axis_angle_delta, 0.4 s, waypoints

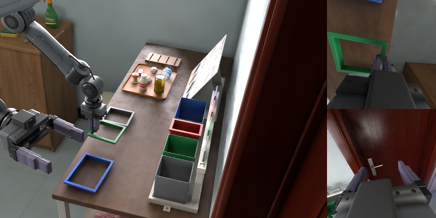R 438 -246 1286, 100 0 -4, 0 -100 0, 94. L 124 294 825, 0 1 -100, -99 -12 0, 10. Base. Camera 815 -651 1797, -30 75 -59, 90 44 9

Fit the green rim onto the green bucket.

right position: 0.0 0.0 0.0
left position: 10.5 -3.2 7.8; rotation: -0.40 -0.45 0.80 3.4; gripper: 0.0
base: 0.0 0.0 0.0
